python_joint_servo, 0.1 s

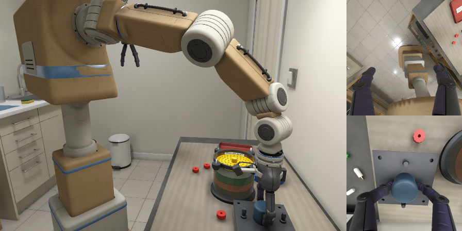R joints 69 72 -124 57 -38 20 49, 245 -659 67, 1 1 -100, 78 62 1, 45, tips 0 -30 146, 0 31 146. L joints 127 13 -95 105 -84 36 -88, 327 117 444, 0 0 -100, 0 -100 0, 126, tips 0 75 146, 0 -74 147. Torso joints 671. Base. Camera -256 -869 467, 64 72 -25, 75 -67 -2
right.servo_j([1.198, 1.251, -2.156, 1.000, -0.659, 0.351, 0.855])
right.gripper.move(0.045)
right.move_thumb(0.000, -0.030, 0.146)
right.move_index(0.000, 0.031, 0.146)
left.servo_j([2.224, 0.234, -1.661, 1.834, -1.460, 0.627, -1.535])
left.gripper.move(0.126)
left.move_thumb(0.000, 0.075, 0.146)
left.move_index(0.000, -0.074, 0.147)
torso.move(0.671)
base.move(0.000, 0.000, 0.000)

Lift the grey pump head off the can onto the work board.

right.servo_j([1.106, 1.200, -2.142, 0.935, -0.584, 0.378, 0.888])
right.gripper.move(0.030)
right.move_thumb(0.000, -0.008, 0.139)
right.move_index(0.000, -0.002, 0.134)
base.move(0.000, 0.000, 0.001)
